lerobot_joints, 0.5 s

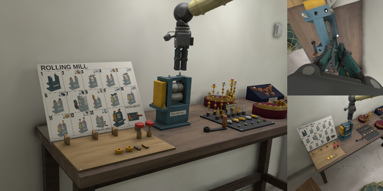R joints 155 35 0 90 145 65 153, 730 -542 248, 0 0 -100, 45 -89 0, 11. Torso joints 541. Base. Camera 369 740 400, 37 -90 -22, -92 -39 4
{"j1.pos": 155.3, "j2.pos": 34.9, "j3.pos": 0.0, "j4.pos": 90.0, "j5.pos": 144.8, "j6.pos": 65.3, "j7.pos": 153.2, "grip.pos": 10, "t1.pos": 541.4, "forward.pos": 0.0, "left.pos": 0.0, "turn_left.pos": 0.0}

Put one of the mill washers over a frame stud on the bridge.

{"j1.pos": 154.8, "j2.pos": 35.3, "j3.pos": 0.0, "j4.pos": 90.3, "j5.pos": 144.9, "j6.pos": 64.8, "j7.pos": 153.1, "grip.pos": 0, "t1.pos": 541.4, "forward.pos": 0.0, "left.pos": 0.0, "turn_left.pos": 0.0}
